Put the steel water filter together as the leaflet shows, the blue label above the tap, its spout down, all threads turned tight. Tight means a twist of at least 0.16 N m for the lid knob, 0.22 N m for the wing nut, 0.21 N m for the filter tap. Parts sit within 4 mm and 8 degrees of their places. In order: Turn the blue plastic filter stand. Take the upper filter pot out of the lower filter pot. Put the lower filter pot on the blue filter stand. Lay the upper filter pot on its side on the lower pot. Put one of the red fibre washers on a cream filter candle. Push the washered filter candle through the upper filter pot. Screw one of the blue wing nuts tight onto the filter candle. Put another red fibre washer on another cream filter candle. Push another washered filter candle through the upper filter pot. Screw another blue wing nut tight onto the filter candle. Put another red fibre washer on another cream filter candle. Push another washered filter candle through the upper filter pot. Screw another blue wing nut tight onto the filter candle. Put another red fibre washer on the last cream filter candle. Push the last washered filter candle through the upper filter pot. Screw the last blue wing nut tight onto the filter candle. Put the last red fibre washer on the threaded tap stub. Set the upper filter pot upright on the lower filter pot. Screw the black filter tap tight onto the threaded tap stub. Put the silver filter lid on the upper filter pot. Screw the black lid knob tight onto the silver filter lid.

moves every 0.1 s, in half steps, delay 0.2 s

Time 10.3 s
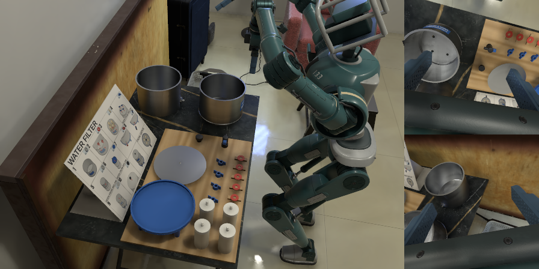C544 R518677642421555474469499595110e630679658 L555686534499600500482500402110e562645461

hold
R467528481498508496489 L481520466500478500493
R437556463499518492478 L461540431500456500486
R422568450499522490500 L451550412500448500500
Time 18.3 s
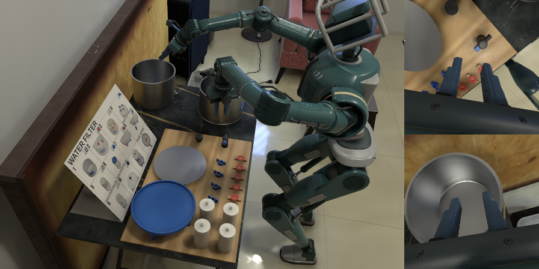C544 R463726607435574518527500596032e572680614 L528729513499600500595501532029e555663444

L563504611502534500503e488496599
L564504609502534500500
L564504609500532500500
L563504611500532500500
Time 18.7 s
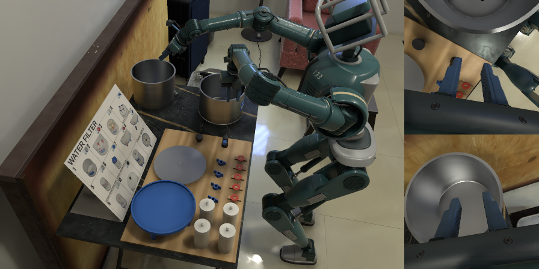C544 R463726607435574518527500596032e572680614 L541730538500600500600500508032e551661464

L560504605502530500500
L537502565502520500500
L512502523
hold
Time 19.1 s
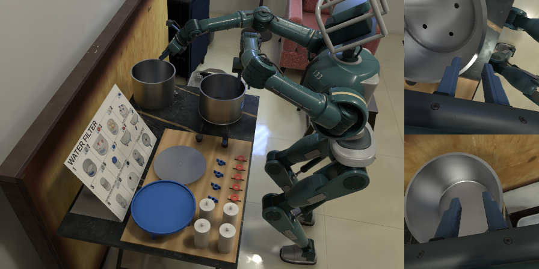C544 R463726607435574518527500596032e572680614 L554731561500600500599500484032e552663487

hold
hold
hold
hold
